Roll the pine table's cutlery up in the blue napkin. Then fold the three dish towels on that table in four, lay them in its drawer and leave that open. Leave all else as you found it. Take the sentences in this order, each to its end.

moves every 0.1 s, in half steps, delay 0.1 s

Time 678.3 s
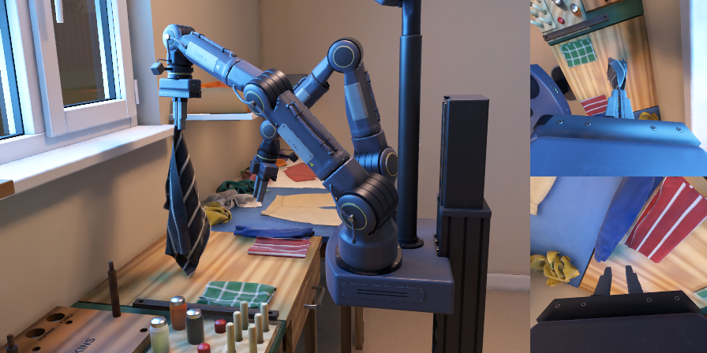C514 R488617655475597506533515407025e556506631 L440550596491599492420498561002e501525557

L504496498487512511500
L506496499487512511500
L504498498487512511500
L504498496487512511500
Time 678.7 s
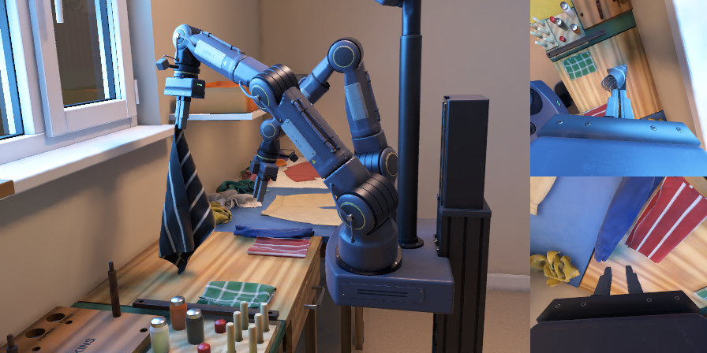C514 R488617655475597506533515407025e556506631 L440550596482597483427498568002e504522557

L504498498487514511500
L504498498487512511500
L504496498489510509500
L504496498493508507500
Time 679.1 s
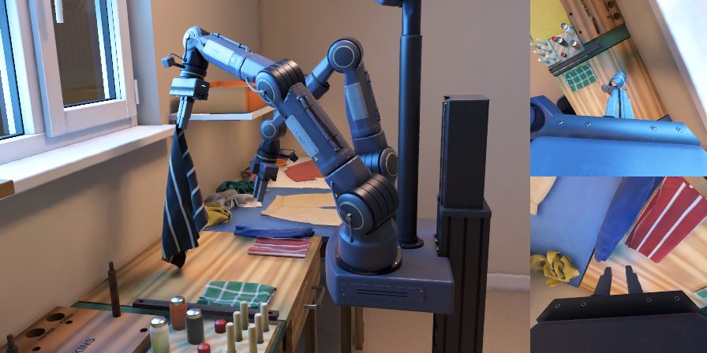C514 R488617655475597506533515407025e556506631 L441549596473593476433500574002e508520556

hold
hold
hold
hold
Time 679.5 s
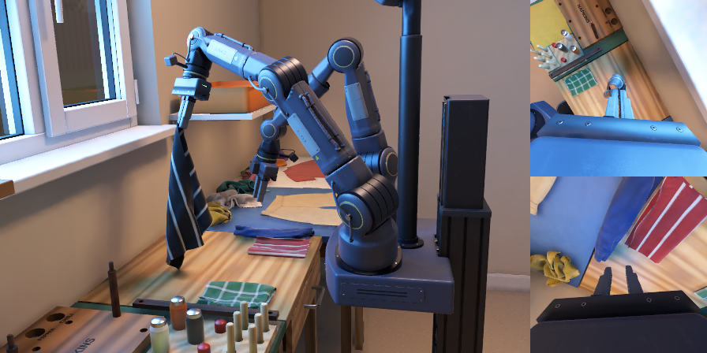C514 R488617655475597506533515407025e556506631 L441549596471593476434499575002e509519556

hold
hold
hold
hold
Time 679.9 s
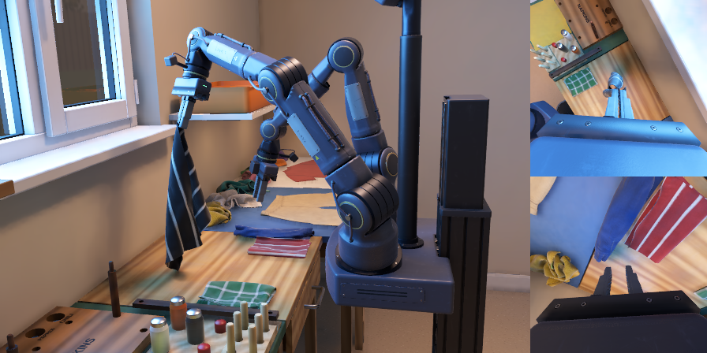C514 R488617655475597506533515407025e556506631 L441549596471593476434499575002e509519556

hold
hold
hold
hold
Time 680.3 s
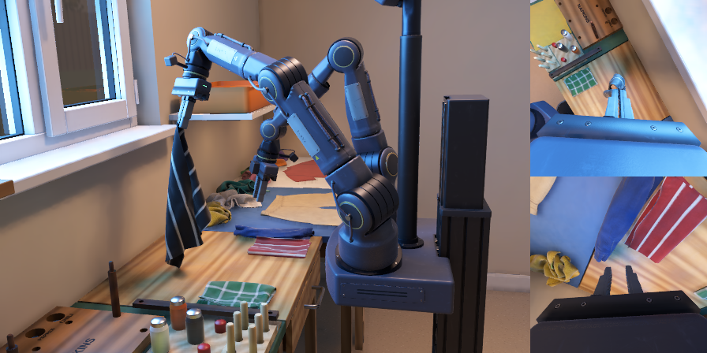C514 R488617655475597506533515407025e556506631 L441549596471593476434499575002e509519556

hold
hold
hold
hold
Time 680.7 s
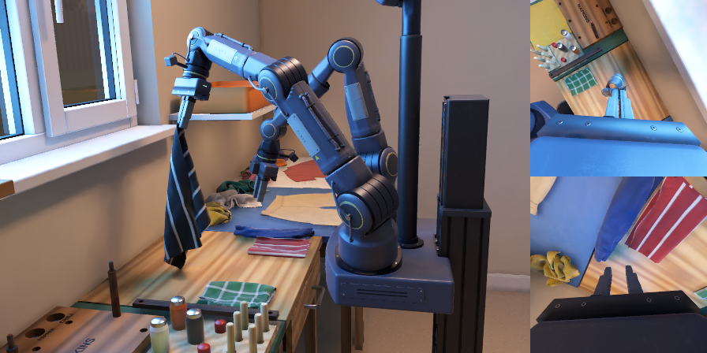C514 R488617655475597506533515407025e556506631 L441549596471593476434499575002e509519556

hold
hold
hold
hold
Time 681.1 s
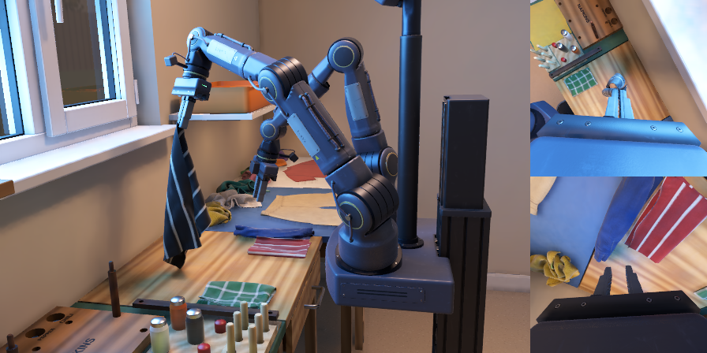C514 R488617655475597506533515407025e556506631 L441549596471593476434499575002e509519556

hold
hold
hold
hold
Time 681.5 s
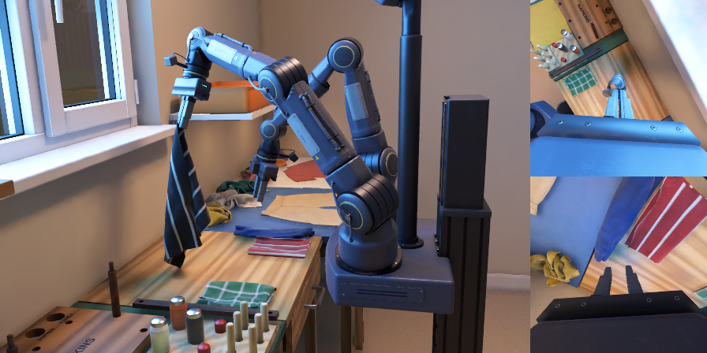C514 R488617655475597506533515407025e556506631 L441549596471593476434499575002e509519556

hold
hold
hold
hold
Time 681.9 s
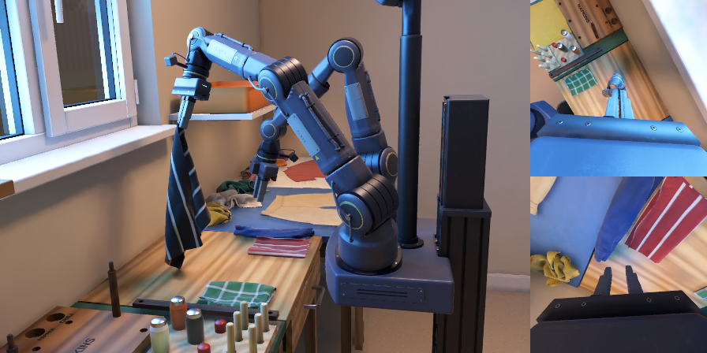C514 R488617655475597506533515407025e556506631 L441549596471593476434499575002e509519556

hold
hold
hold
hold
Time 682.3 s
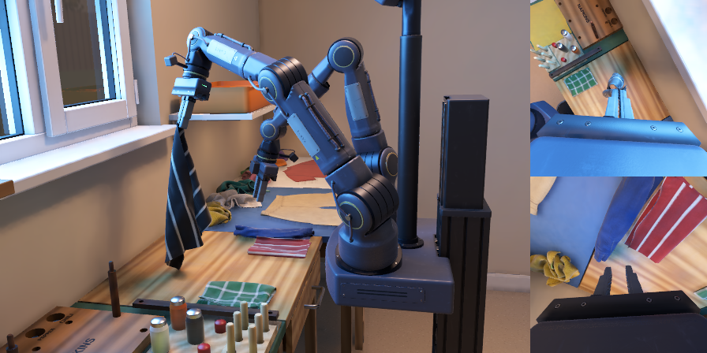C514 R488617655475597506533515407025e556506631 L441549596471593476434499575002e509519556

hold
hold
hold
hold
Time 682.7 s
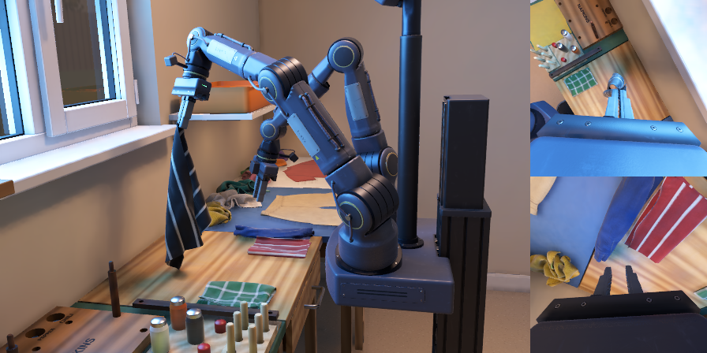C514 R488617655475597506533515407025e556506631 L441549596471593476434499575002e509519556

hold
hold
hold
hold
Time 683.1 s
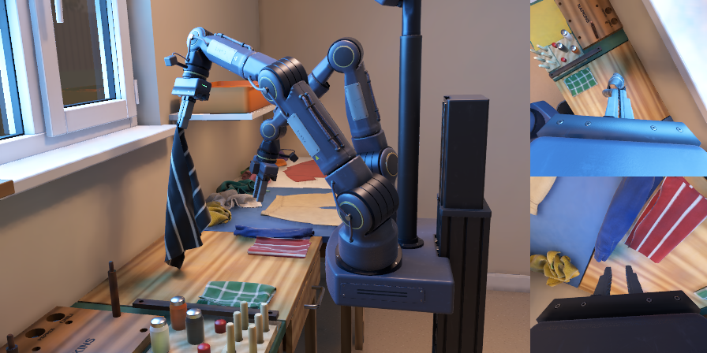C514 R488617655475597506533515407025e556506631 L441549596471593476434499575002e509519556

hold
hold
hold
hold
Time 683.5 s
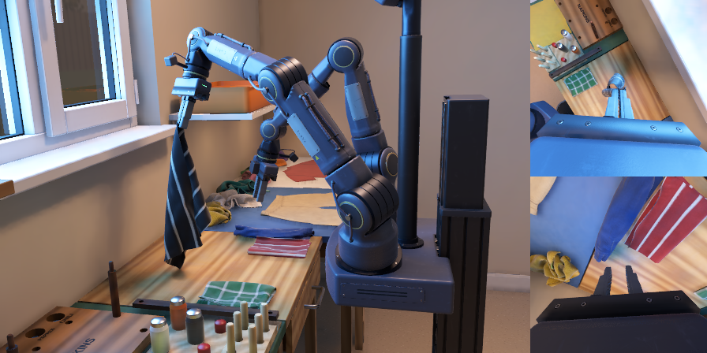C514 R488617655475597506533515407025e556506631 L441549596471593476434499575002e509519556

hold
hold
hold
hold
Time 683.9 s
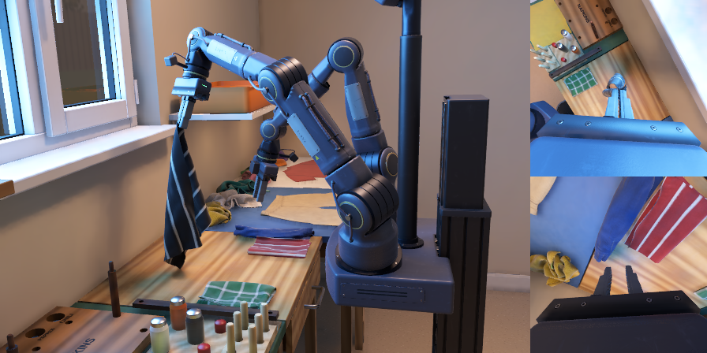C514 R488617655475597506533515407025e556506631 L441549596471593476434499575002e509519556

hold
L504506504
L507516511
L508526519
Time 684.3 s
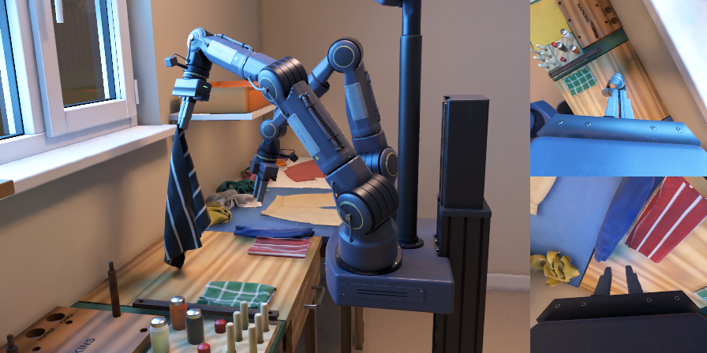C514 R488617655475597506533515407025e556506631 L441551597471593476434499575002e509519556

L508530523498502500500
L509532525
L509534525500500500500
L510534523
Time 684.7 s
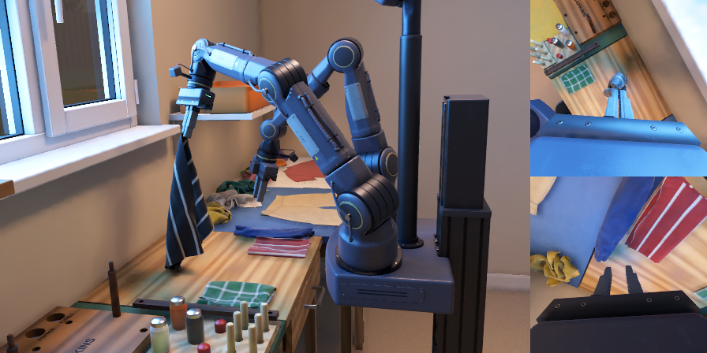C514 R488617655475597506533515407025e556506631 L443559603472593475435500576002e508520558

L508534523
L510534523
L509536525
L509532525
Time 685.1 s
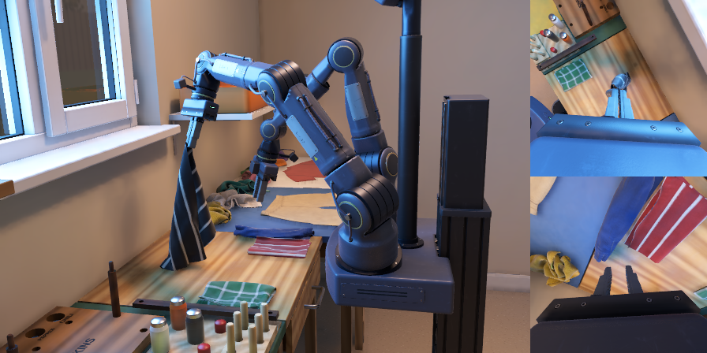C514 R488617655475597506533515407025e556506631 L444567608472593475435500576002e508521561

L509530527
L511532527
L511532527
L509532527
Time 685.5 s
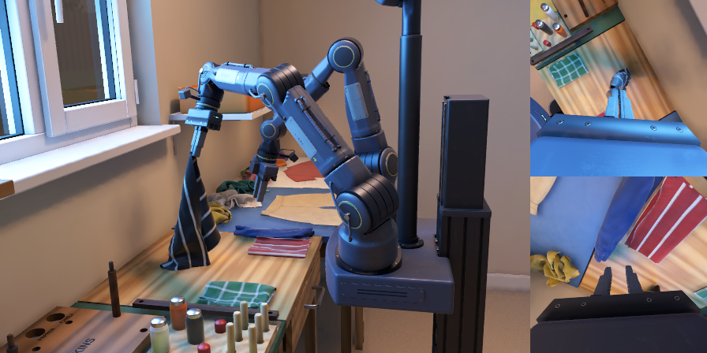C514 R488617655475597506533515407025e556506631 L446574615472593475435500576002e507523564

L509532525
L510534523
L510538519
L507538513
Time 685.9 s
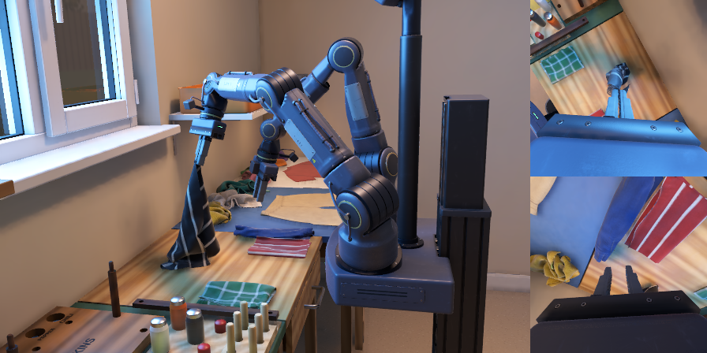C514 R488617655475597506533515407025e556506631 L448582620472593475435500576002e507526568

L505540507
L506542497
L507540491502500498500
L508538483504496496500
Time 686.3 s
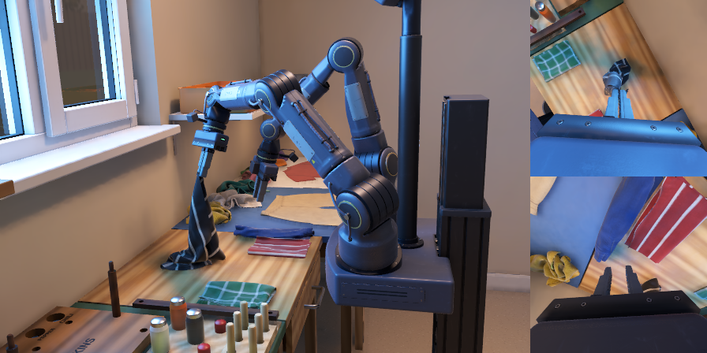C514 R488617655475597506533515407025e556506631 L449591620472593476435500576002e506526568

L507534477509492495500
L505528470513486491500
L504522464515482490500
L504522464517480490500
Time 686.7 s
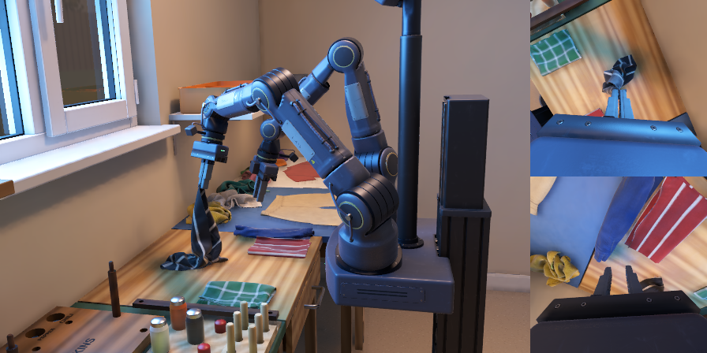C514 R488617655475597506533515407025e556506631 L450598614480596481428498569002e503525561

L504522466519480490500
L503522468519480492500
L503524468517478492500
L505522470517478492500
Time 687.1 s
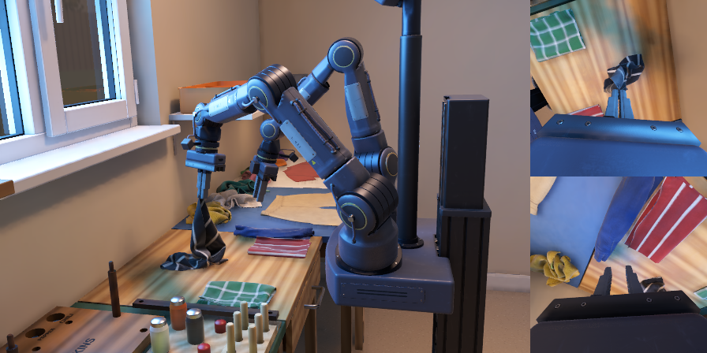C514 R488617655475597506533515407025e556506631 L450603607488599492417495556002e502523552

L503520474517480494500
L503520476517480494500
L503522476517478494500
L503522476515478494500
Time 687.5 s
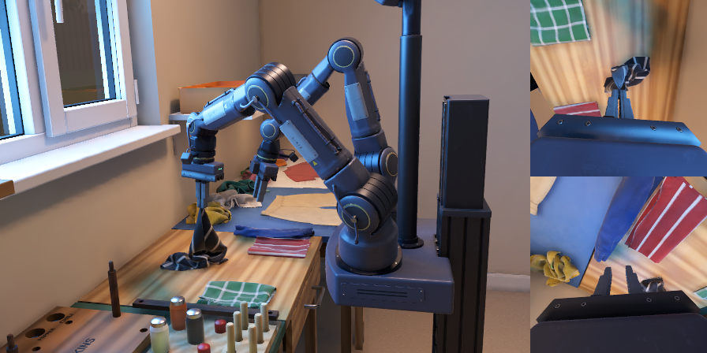C514 R488617655475597506533515407025e556506631 L450608602494600503409493542002e501522544

L502522478517478494500
L502522480517478494500
L502524480517478496500
L502524482517478496500
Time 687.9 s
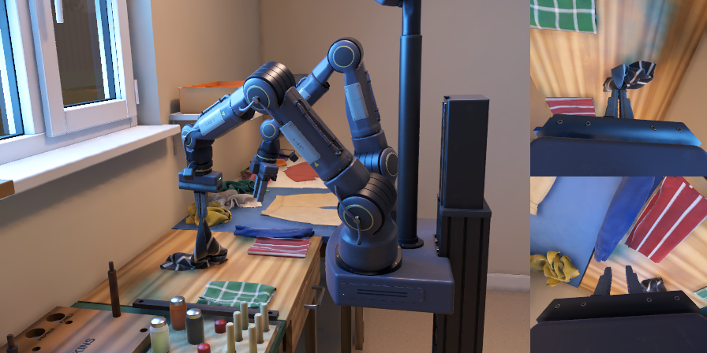C514 R488617655475597506533515407025e556506631 L450613598496599515403493525002e501522537

L504524484517478496500
L502524486516478498500
L502524486516478498500
L502524486518478500500
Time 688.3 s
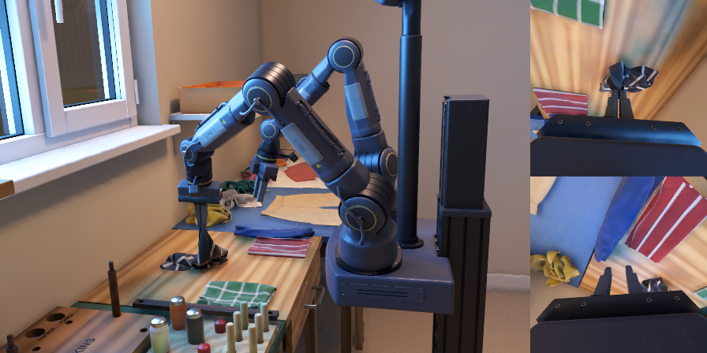C514 R488617655475597506533515407025e556506631 L450619595495596526400493507002e500522532

L503524488516478500500
L503520490514482500500
L501514494510488499500
L500506496506494501500
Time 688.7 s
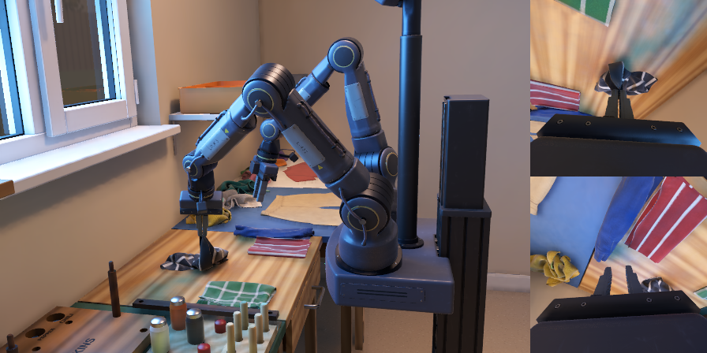C514 R488617654475597506533515407025e556506631 L451624593492593535400494493002e500522527

L502500500502498500500
hold
hold
R494500495502494498500
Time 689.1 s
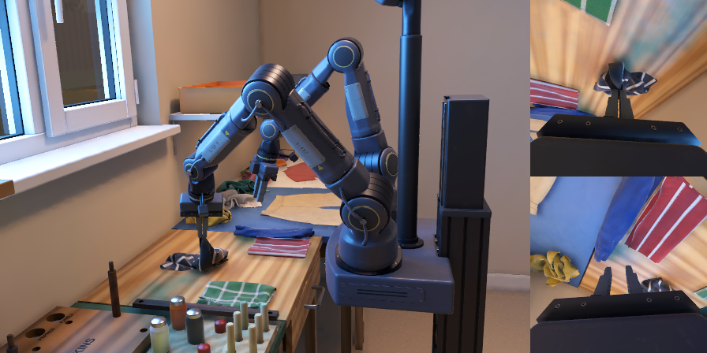C514 R488617655475597506533515407025e556506631 L451624593491593536400494492002e500522527

R485502488502486496500
R476506481505478494500
R468508476505472494500
R465510474505468494500
